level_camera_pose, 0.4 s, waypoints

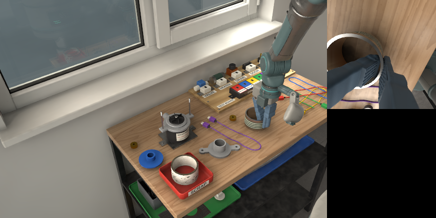R 315 750 848, 0 100 -1, 55 -1 -83, 4. Camera 783, -5 61 79, 100 8 0
R579687462500600499555499417004

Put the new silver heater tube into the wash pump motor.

R560664459500600499555500417000
